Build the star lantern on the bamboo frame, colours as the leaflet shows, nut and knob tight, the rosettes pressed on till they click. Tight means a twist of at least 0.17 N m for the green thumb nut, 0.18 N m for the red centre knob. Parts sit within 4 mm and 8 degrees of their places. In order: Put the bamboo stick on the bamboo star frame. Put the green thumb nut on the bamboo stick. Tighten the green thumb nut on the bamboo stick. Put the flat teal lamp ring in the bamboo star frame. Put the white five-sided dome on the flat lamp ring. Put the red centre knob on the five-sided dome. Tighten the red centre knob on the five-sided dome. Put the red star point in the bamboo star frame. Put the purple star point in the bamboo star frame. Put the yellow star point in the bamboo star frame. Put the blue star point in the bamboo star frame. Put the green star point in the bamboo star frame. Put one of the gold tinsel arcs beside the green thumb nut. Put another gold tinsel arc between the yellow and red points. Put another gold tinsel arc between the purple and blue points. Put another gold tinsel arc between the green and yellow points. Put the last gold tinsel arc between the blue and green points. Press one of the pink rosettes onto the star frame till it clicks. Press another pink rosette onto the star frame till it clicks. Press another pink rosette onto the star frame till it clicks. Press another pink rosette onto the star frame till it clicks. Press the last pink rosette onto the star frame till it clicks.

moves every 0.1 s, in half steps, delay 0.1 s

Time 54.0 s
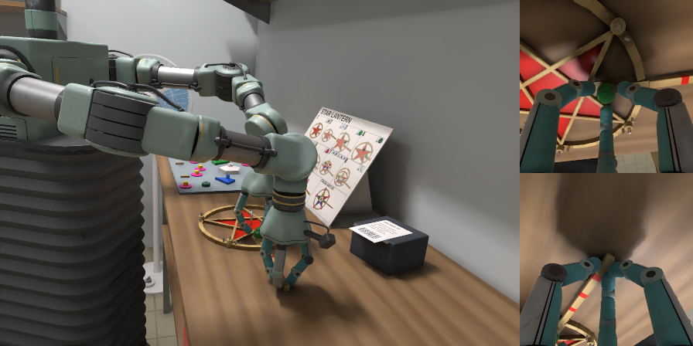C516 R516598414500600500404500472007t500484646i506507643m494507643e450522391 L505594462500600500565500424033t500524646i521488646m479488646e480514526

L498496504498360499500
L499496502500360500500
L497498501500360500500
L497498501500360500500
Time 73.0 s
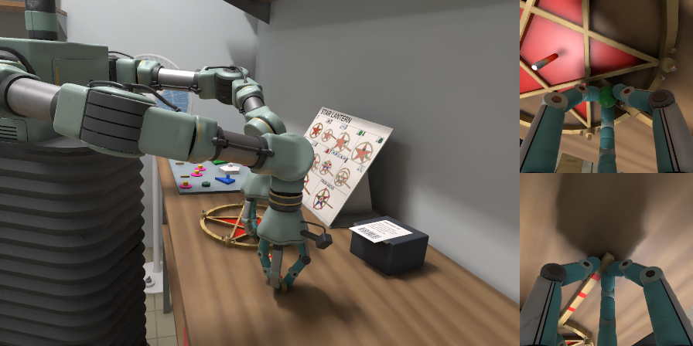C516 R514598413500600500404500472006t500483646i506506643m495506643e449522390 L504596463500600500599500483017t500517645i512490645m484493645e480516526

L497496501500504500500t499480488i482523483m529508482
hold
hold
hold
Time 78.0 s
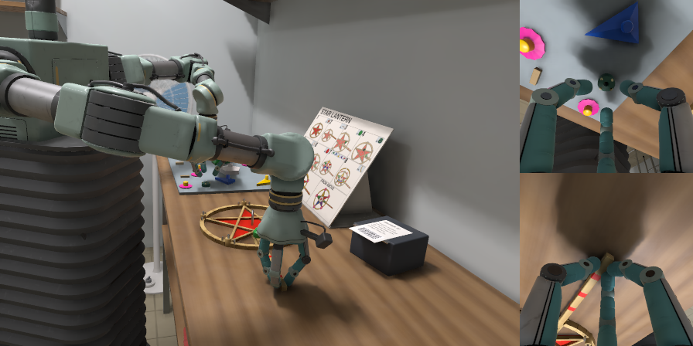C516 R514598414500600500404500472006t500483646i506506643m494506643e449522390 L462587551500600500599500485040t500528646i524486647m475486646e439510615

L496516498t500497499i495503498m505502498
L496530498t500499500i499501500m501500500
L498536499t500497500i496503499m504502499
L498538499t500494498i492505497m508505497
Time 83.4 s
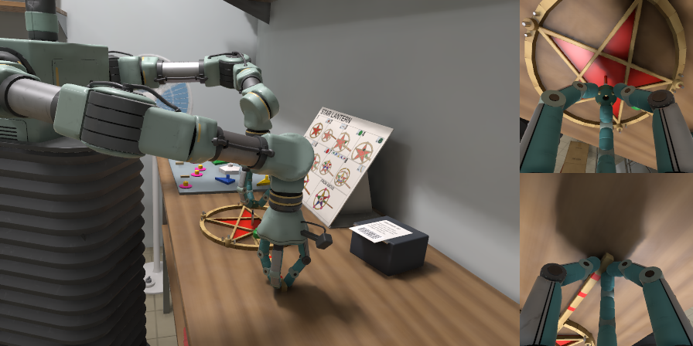C516 R514598414500600500404500471006t500483646i506506643m494505643e449522390 L500584482500600500599500485023t500519646i517490646m483490646e480507547

Lm506503497
L497500501t500495498i493503497m507504497
L496504503
L498508504
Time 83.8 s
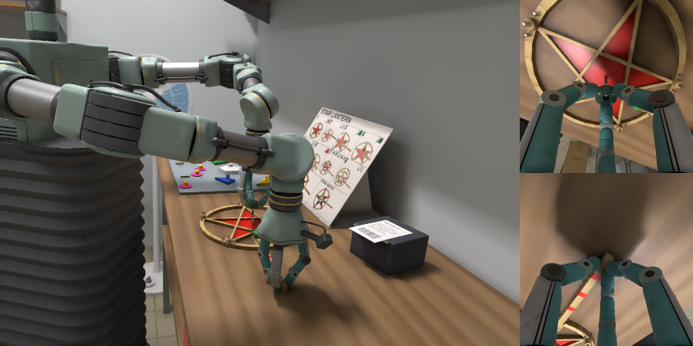C516 R514598414500600500404500471006t500483646i506506643m494505643e449522390 L500584482500600500599500485022t500519646i517490646m483490646e480507547

Rt501514493m504494496 L498512504
L499512502m508504497
L497512501
L497510501
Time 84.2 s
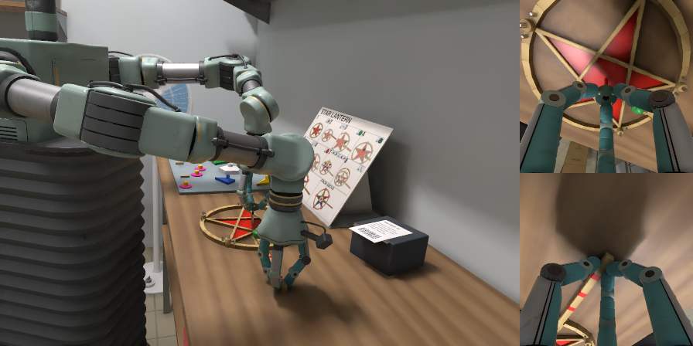C516 R514598414500600500404500471006t500483646i506506643m494506643e449522390 L501586482500600500599500485022t500519646i517490646m483490646e480509547

L497512501
L497512501
L497512501
L497510501i494503498m507504497
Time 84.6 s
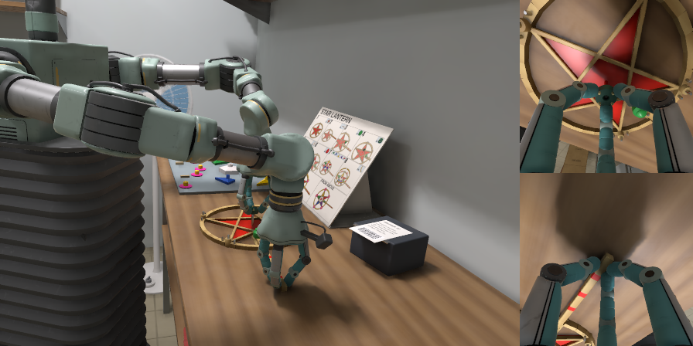C516 R514598414500600500404500471006t500483646i506506643m494506643e449522390 L500589482500600500599500485022t500519646i517490646m483490646e480510547

L497510501
L497510501t500496499
L497510501m506503497
L499512502i495503497
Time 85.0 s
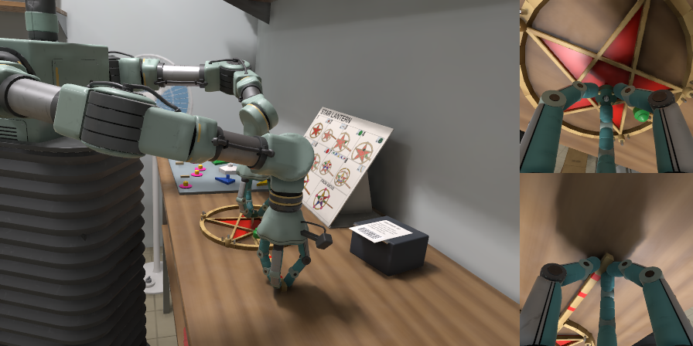C516 R514598414500600500404500471006t500483646i506506643m494506643e449522390 L500591482500600500599500485023t500519646i517490646m483490646e480512547

L499512502t500497499i496502498m505503498
L499512502m504502498
L497510501t500498499i497501499
L497510501
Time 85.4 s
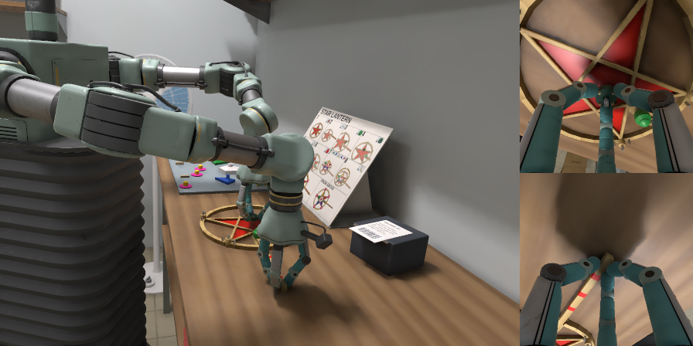C516 R514598414500600500404500471006t500483646i506506643m494506643e449522390 L501593482500600500599500485023t500519647i517490646m483490646e480513547

L497510501
L497510501t500497499i496502499m506503498
L497512501t500496498i495503498
L497512501
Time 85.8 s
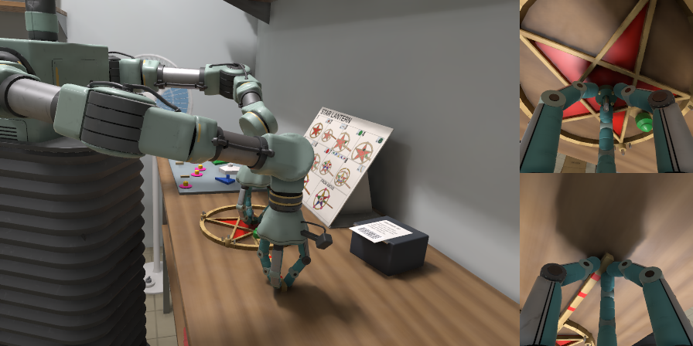C516 R514598414500600500404500471006t500483646i506506643m494506643e449522390 L501595482500600500599500485023t500519646i517490646m483490646e480515547

L497512501
L497508501i495502498
hold
L497498501i494503497m506504497
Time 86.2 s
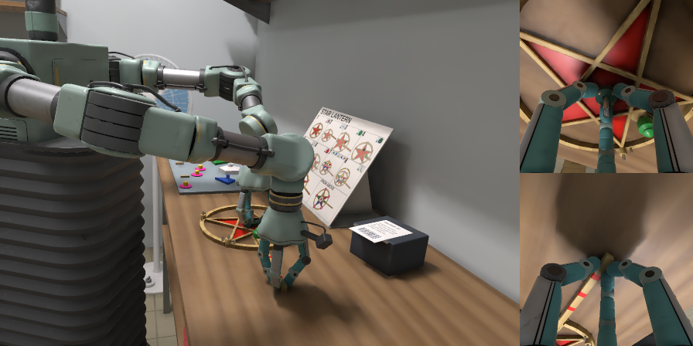C516 R514598414500600500404500471006t500483646i506506643m494506643e449522390 L500597482500600500599500485023t500519646i517490646m483490646e480516546

hold
hold
Lt500496498
hold
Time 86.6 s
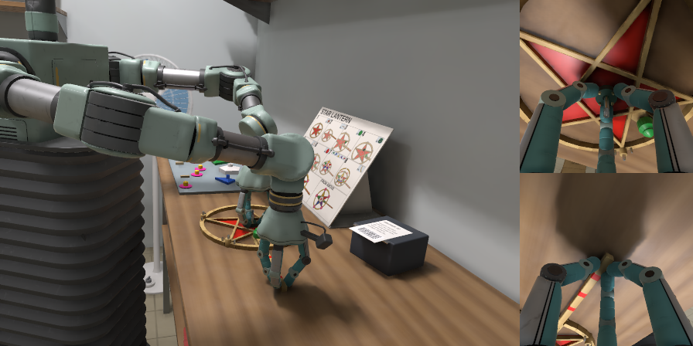C516 R514598414500600500404500471006t500483646i506506643m494506643e449522390 L500597482500600500599500485023t500519646i517490646m483490646e480516546

hold
L499496502t500496499i496502498m505503498
L499496502500502500500t500499499i498501499m502501499
L499496502500500500500t500501500i501500500m499500500
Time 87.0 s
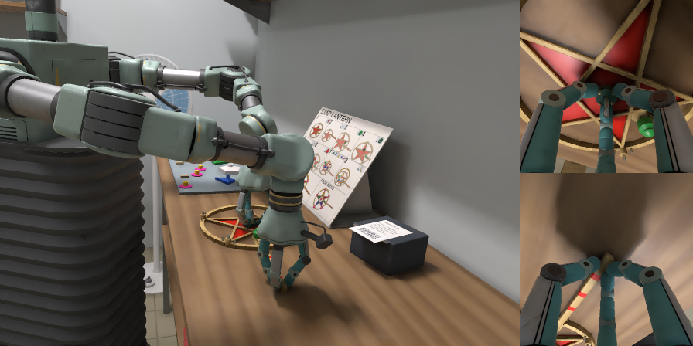C516 R514598414500600500404500471006t500483646i506506643m494506643e449522390 L500597482500600500599500485023t500519646i517490646m483490646e480516546

L497492501t500502500i502499500m498499500
L497482501t500503500i503498500m497498500
L497468501t500504500i504498500m497498500
L496448503t500506500i505497500m495497500
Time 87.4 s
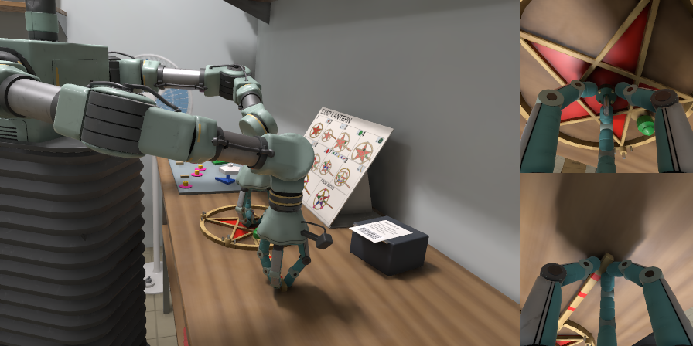C516 R514598414500600500404500471006t500483646i506506643m494506643e449522390 L500596482500600500599500485029t500522646i519489646m480489646e480515546

L495432511t500505500
Rt501514493i494488493m504495497 L488432546
L480446584500498500500t500502501i502499501
L474468619
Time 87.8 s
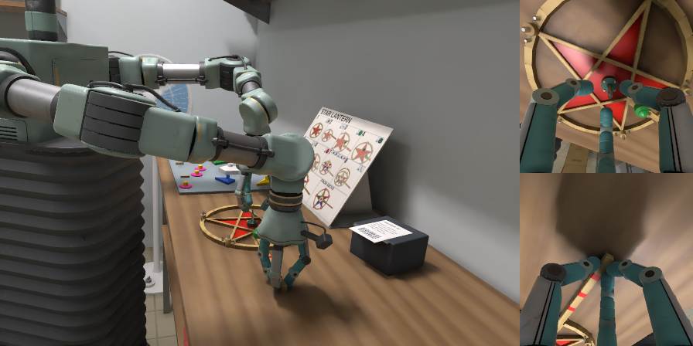C516 R514598413500600500404500471006t500483646i506506643m494506643e449522390 L500586486500600500599500485039t500527646i524487646m476486646e480509549

L472482631
L470494635
L471496633500498500500
L469498632
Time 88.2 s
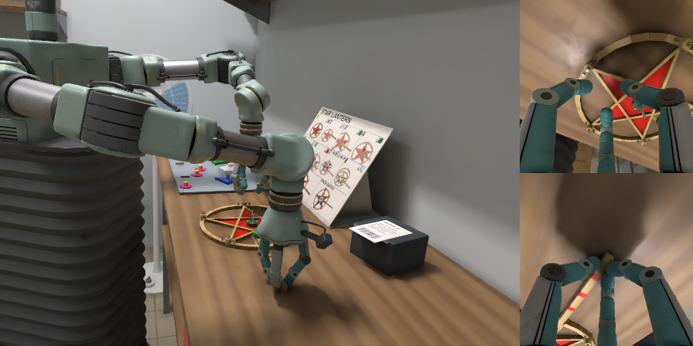C516 R514598414500600500404500472006t500483646i506506643m494506643e449522390 L495583507500600500599499486040t500528647i525486647m476486646e474506570

L469498632
L469500632
L470500631502498501500
L470500631
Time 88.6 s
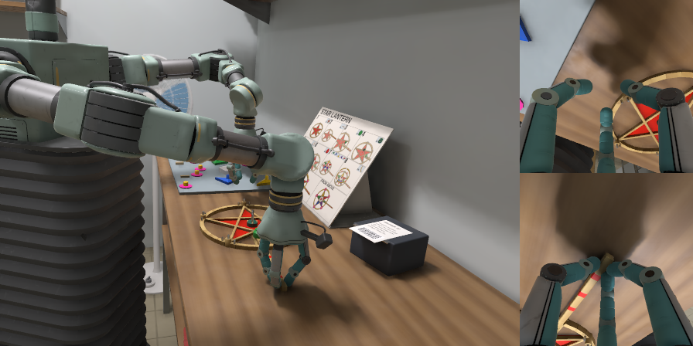C516 R514598414500600500404500472006t500483646i506506643m494506643e449522390 L491583530501600499599499487040t500528647i525486647m476486646e464506590

L470498631
L469498632500498500500
L469500632
L469500632e401512571
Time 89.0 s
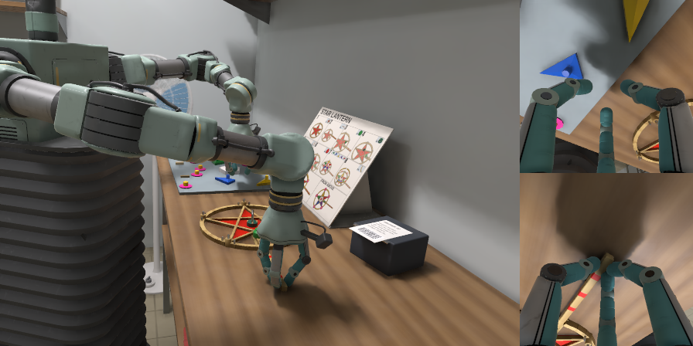C516 R514598414500600500404500471006t500483646i506506643m494506643e449522390 L486584552500600499599500488040t500528647i525486647m476486646e448507607

L472500631502498501500
L470498631
L472498627
L473500616
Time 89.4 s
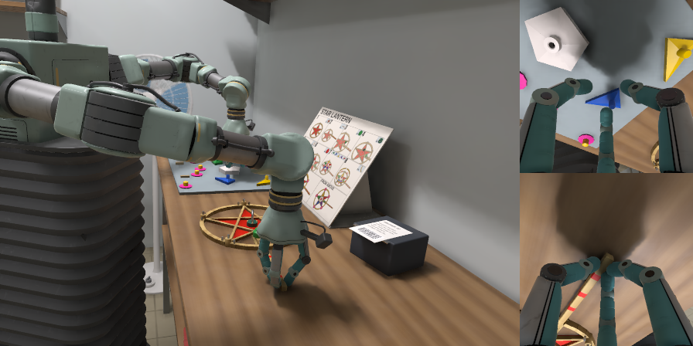C516 R514598414500600500404500471006t500483646i506506643m494506643e449522390 L482584575500600499599500489040t500528647i525486647m476486646e431511619

L477500598
L481502573503498499500
L487504552
hold
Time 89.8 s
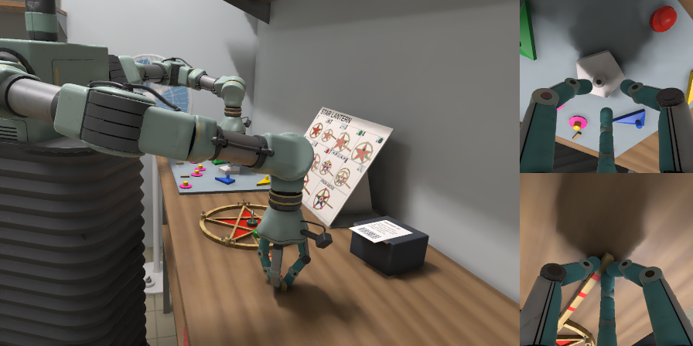C516 R514598414500600500404500471006t500483646i506506643m494506643e449522390 L478585592500600499599500490040t500528647i525486647m476486646e417516625

L496500512
L497498501500500500500
hold
L496496498
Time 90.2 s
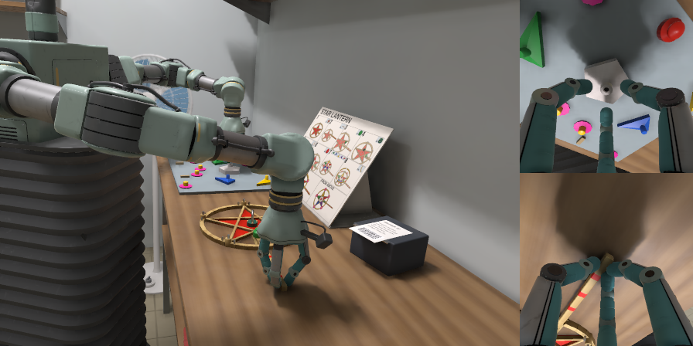C516 R514598414500600500404500471006t500483646i506506643m494506643e449522390 L478585594500600500600500490040t500528647i525486647m476486646e415517626

L496498498t500495500i496502500m503502501
L496508498t500494500i495503500
L496520498t500494500i495503500m504502500
L496528498t500498499i497501499
L498526499t500494498i493504497m508504497
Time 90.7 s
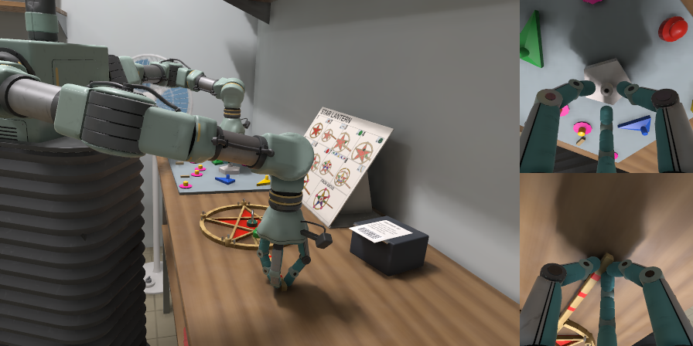C516 R514598414500600500404500471006t500483646i506506643m494506643e449522390 L478587594500600500600500490031t500523647i521488647m479488647e415517626

L498516499t500497499i497502499m503502499
Lt500494498i494504497m506504497
Lt500502501i502499501m498499501
Li502498502m498499502
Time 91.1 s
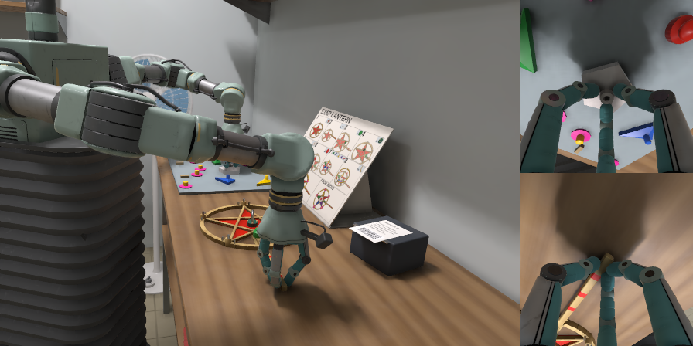C516 R514598414500600500404500471006t500483646i506506643m494506643e449522390 L478591594500600500600500490021t500518645i516491645m484491645e416517626

Li503498502
Lt500497501i499500502m501500502
Lt500495500i497502501m503502501
Lt500495500i496502500m504502500
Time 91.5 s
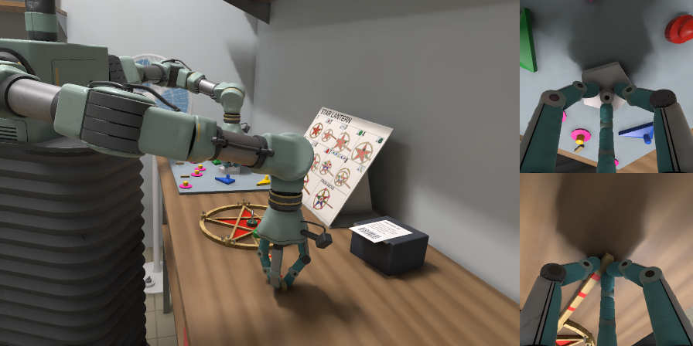C516 R514598414500600500404500471006t500483646i506506643m494506643e449522390 L478591594500600500600500490023t500520647i517490646m483491646e416517626

Lt500499499i498501499m502501499
Lt500495498i493503497m507503497
Lt500491496i489506494m511506494
Lt500489495i487507493m513508493
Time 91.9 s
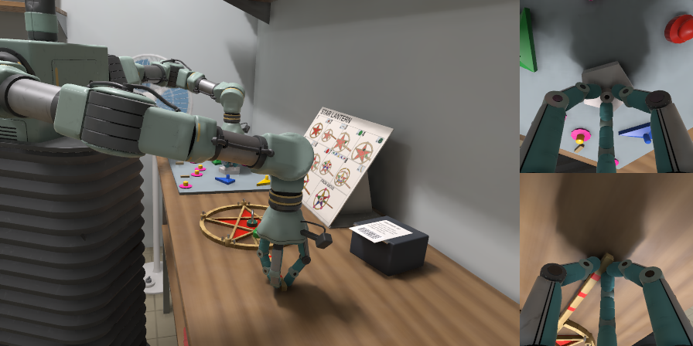C516 R514598414500600500404500471006t500483646i506506643m494506643e449522390 L478591594500600500600500490015t500516646i513493646m486492646e416517626

hold
L498494499
L498484499
L499470493
Rt500515493i495489494 L501452476500496500500
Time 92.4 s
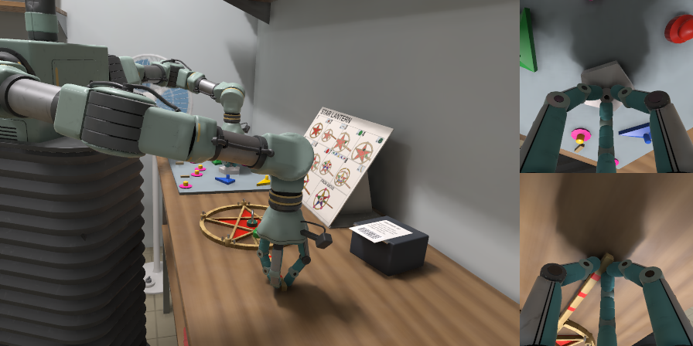C516 R514598414500600500404500471006t500483646i506506643m494506643e449522390 L478590594500600500600500490012t500515646i512493645m488493645e416517626

L505442453500494500500
L514444418500488500500
L521454387500486500500t500493497i494505497m507504497e585454464
L525472365500482500500e607452451
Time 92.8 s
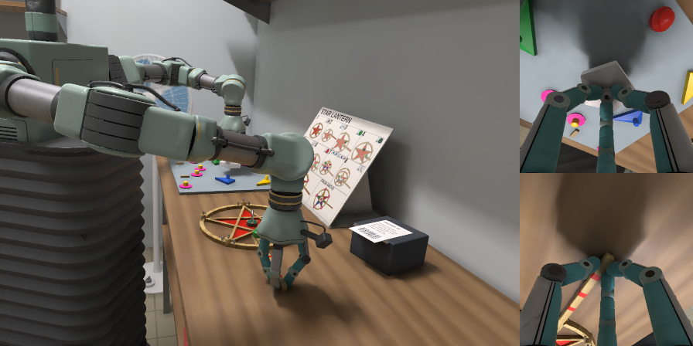C516 R514598414500600500404500471006t500483646i506506643m494506643e449522390 L479582588500600500600500493012t500515646i512493645m488493645e419515625

L526482359500480500500
L525492356500480500500
L525496356500480500500
L525496356500480500500i493505496m508505496
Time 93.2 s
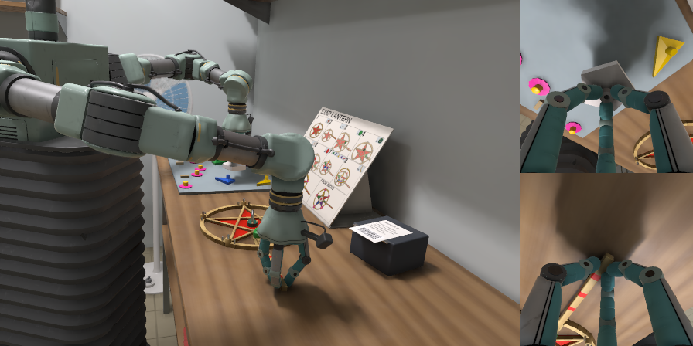C516 R514598414500600500404500471006t500483646i506506643m494506643e449522390 L484579565500600500600500504013t500515646i512493645m487493646e436507616

L525496356498480499500
L525496356498480499500
L527498357498480499500e598494390
L527498357500478500500e592496383
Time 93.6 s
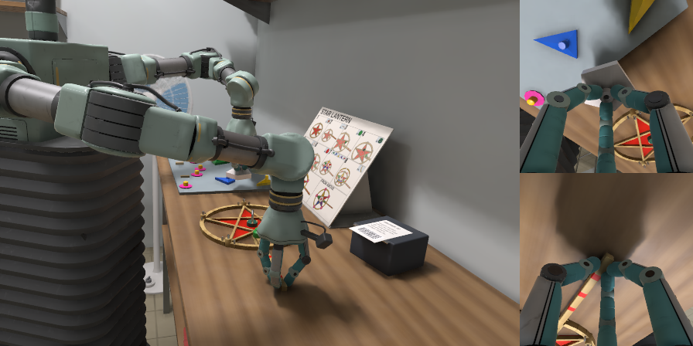C516 R514598414500600500404500472006t500483646i506506643m494506643e449522390 L488579541500600500599500516013t500515646i512493645m488493646e455505601

L527496357498478499500e583496376
L525496356498480499500e574506376
L527496357498480499500e565508371
L527496357500480500500
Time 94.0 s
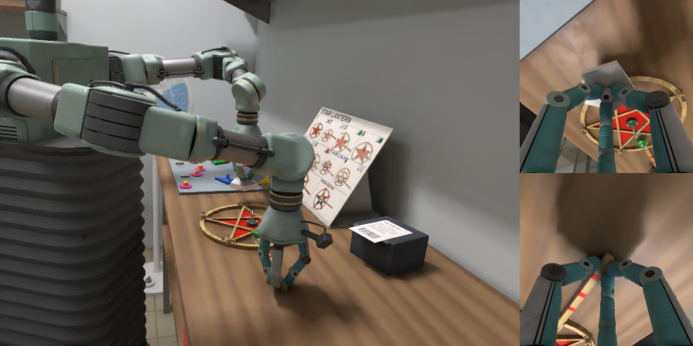C516 R514598414500600500404500471006t500483646i506506643m494506643e449522390 L493579516500600500596500528013t500515646i512493645m488493646e469504581

L526498359500480500500
L521504374500482500500
L517508394498486499500
L513514426499490497500
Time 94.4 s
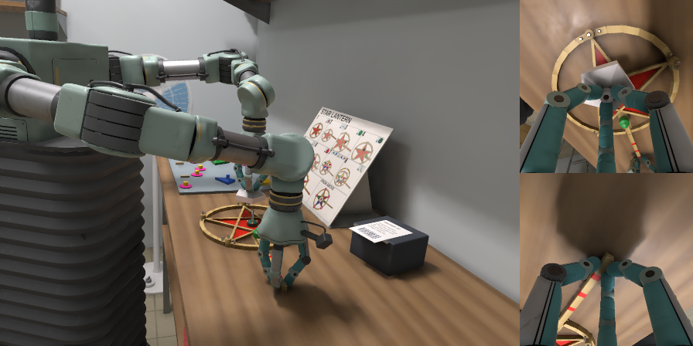C516 R514598414500600500404500472006t500483646i506506643m494506643e449522390 L498579493499600501592500539013t500515646i512493645m488493646e478506558

L508520453499494497500
L505516478
hold
L498500499
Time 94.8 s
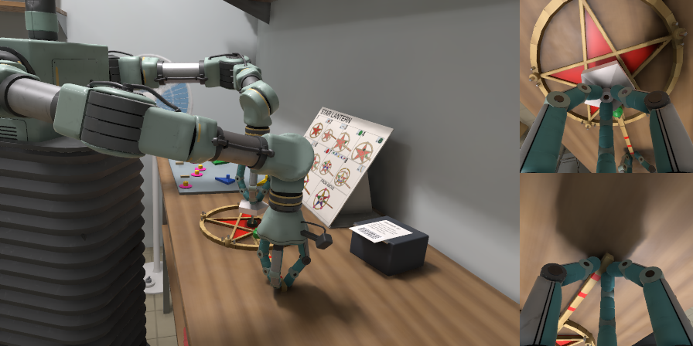C516 R514598414500600500404500471006t500483646i506506643m494506643e449522390 L500582482500600501590500543013t500515646i512493645m488493646e480508548

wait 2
L497498501
L496502500500502500500
L496506500
L496510500500504500500
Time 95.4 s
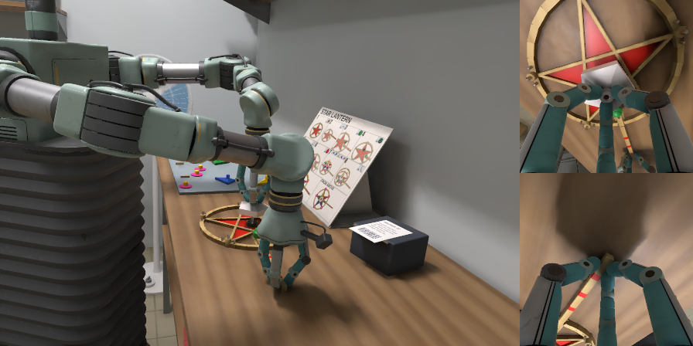C516 R514598414500600500404500472006t500483646i506506643m494506643e449522390 L500583482500600500590500543013t500515646i512493645m488493646e480509548

L496510500
L497510501
L497510501
L498512499
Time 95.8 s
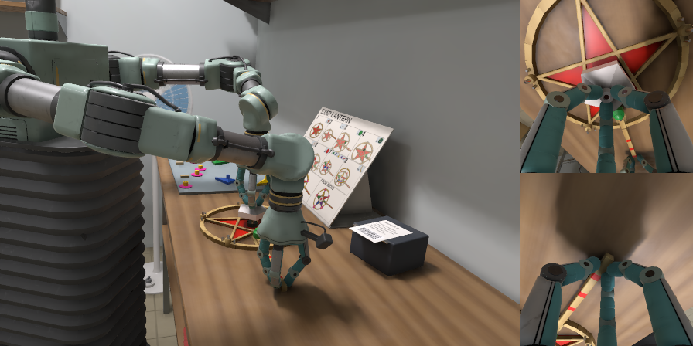C516 R514598414500600500404500472006t500483646i506506643m494506643e449522390 L500585482500600500591500542013t500515646i512493645m488493646e480510548

L498512499
L497512501
L499512502
L497512501
